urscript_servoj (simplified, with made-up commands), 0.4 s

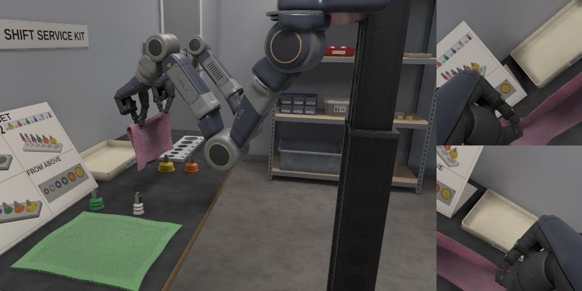R joints -38 41 38 107 -14 -101 -7, 517 -106 227, 0 18 -98, 100 3 1, 0, tips 15 31 124, 17 46 124, 6 45 63, -10 43 56, -22 41 51. L joints -20 37 7 104 -4 -103 5, 516 82 227, -1 -8 -100, -99 12 0, 0, tips 15 -31 125, 18 -46 124, 6 -45 63, -10 -43 56, -22 -42 51. Torso joints 620. Base. Camera 56 983 448, 23 -93 -28, -97 -24 1
right: servoj([-0.6598, 0.7129, 0.6691, 1.8617, -0.2365, -1.7637, -0.1265])
right: rq_move(255)
right: set_thumb([0.015, 0.031, 0.124])
right: set_index([0.017, 0.046, 0.124])
right: set_middle([0.006, 0.045, 0.063])
right: set_ring([-0.010, 0.043, 0.056])
right: set_little([-0.022, 0.041, 0.051])
left: servoj([-0.3461, 0.6429, 0.1195, 1.8181, -0.0700, -1.8062, 0.0929])
left: rq_move(255)
left: set_thumb([0.015, -0.031, 0.125])
left: set_index([0.018, -0.046, 0.124])
left: set_middle([0.006, -0.045, 0.063])
left: set_ring([-0.010, -0.043, 0.056])
left: set_little([-0.022, -0.042, 0.051])
set_torso([0.620])
set_base([0.000, 0.000, 0.0000])

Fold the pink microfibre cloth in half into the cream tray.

right: servoj([-0.6654, 0.7101, 0.6677, 1.8676, -0.2383, -1.7657, -0.1229])
right: set_thumb([0.020, 0.069, 0.107])
right: set_index([0.025, 0.014, 0.102])
right: set_little([-0.021, 0.041, 0.051])
left: servoj([-0.3439, 0.6411, 0.1210, 1.8241, -0.0682, -1.8102, 0.0894])
left: set_thumb([0.019, -0.072, 0.106])
left: set_index([0.025, -0.014, 0.102])
left: set_little([-0.021, -0.042, 0.051])
set_base([0.078, -0.079, 0.0124])
